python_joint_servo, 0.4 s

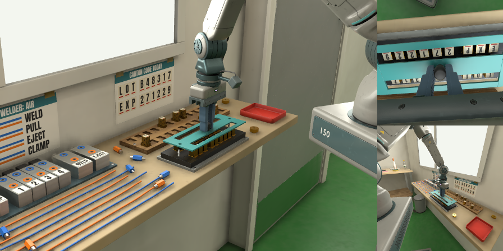R joints 27 44 -28 117 42 29 -25, 348 -339 831, 0 0 -100, 88 48 0, 18. Torso joints 546. Base. Camera 930 763 1329, -40 -84 -37, -91 42 3
arm.servo_j([0.470, 0.769, -0.491, 2.041, 0.740, 0.513, -0.441])
arm.gripper.move(0.018)
torso.move(0.546)
base.move(0.000, 0.000, 0.000)

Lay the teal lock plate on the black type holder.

arm.servo_j([0.469, 0.788, -0.489, 2.027, 0.743, 0.518, -0.428])
arm.gripper.move(0.000)
